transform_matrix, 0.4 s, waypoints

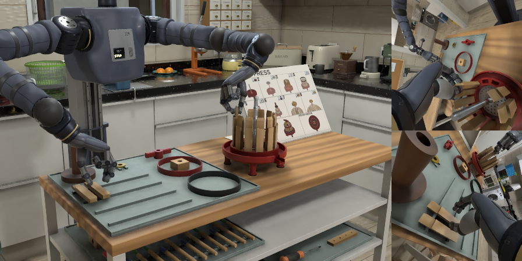R 456 -442 52, 25 -8 -97, 30 95 0, 30, tips 15 25 124, 24 70 126, 7 69 125, -10 40 66, -21 39 60. L 624 -9 186, 26 -18 -95, 77 63 9, 3, tips 15 -39 124, 21 -58 123, 3 -56 121, -10 -40 66, -21 -39 59. Base. Camera 1328 -1183 499, -57 78 -27, 81 59 0
right matrix: -0.920 0.303 0.247 0.456 0.293 0.953 -0.078 -0.442 -0.259 0.000 -0.966 0.052; gripper: 0.030; thumb: 0.015 0.025 0.124; index: 0.024 0.070 0.126; middle: 0.007 0.069 0.125; ring: -0.010 0.040 0.066; little: -0.021 0.039 0.060
left matrix: -0.581 0.770 0.264 0.624 0.755 0.631 -0.180 -0.009 -0.305 0.094 -0.948 0.186; gripper: 0.003; thumb: 0.015 -0.039 0.124; index: 0.021 -0.058 0.123; middle: 0.003 -0.056 0.121; ring: -0.010 -0.040 0.066; little: -0.021 -0.039 0.059
base: 0.000 0.000 0.000

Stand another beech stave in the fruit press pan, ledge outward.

right matrix: -0.920 0.305 0.245 0.456 0.295 0.952 -0.076 -0.440 -0.257 0.002 -0.966 0.042; little: -0.022 0.040 0.059
left matrix: -0.581 0.770 0.264 0.624 0.754 0.631 -0.181 -0.009 -0.306 0.094 -0.947 0.176; gripper: 0.000; thumb: 0.015 -0.051 0.120; index: 0.021 -0.053 0.121; middle: 0.004 -0.051 0.118; ring: -0.010 -0.041 0.066
base: 0.001 0.000 0.000
